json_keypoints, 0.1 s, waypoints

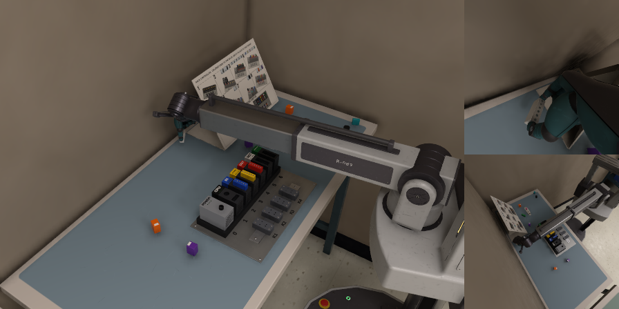R 841 -317 81, 1 0 -100, 21 -98 0, 24, tips 15 14 122, 15 74 123, 7 32 73, -8 28 67, -17 30 58. Base. Camera 340 967 1142, 18 -74 -65, -97 -24 1
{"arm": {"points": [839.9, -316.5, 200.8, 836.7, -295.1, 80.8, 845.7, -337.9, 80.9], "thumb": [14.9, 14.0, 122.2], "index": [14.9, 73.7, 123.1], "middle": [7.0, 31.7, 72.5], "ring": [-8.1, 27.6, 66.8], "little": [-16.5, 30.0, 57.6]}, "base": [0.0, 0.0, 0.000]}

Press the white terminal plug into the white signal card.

{"arm": {"points": [840.1, -316.6, 266.4, 838.3, -302.0, 146.4, 844.4, -331.2, 146.5], "thumb": [15.9, 27.3, 120.0], "index": [16.4, 59.2, 121.2], "middle": [7.0, 32.5, 70.0], "ring": [-8.3, 27.7, 66.1], "little": [-16.0, 30.1, 57.9]}, "base": [0.2, -0.2, 0.000]}
